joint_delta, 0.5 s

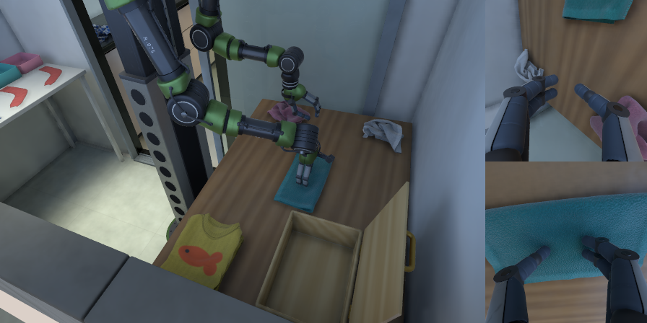R joints -23 8 67 40 -65 97, 455 9 23, 0 -2 -100, 4 -100 2, 48, tips 0 -33 145, 12 32 147, -12 32 147. L joints 2 -25 113 0 -88 8, 384 244 116, 63 11 -77, -76 -13 -64, 25, tips 0 22 145, 12 -20 147, -12 -20 146. Torso joints 795. Base. Camera 659 -713 813, -39 61 -69, 87 48 -7

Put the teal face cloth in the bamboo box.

R499501496501503498476t500514497i500489498m500489498 L500500500500500500501t500500500i500500500m500501500 B500500500
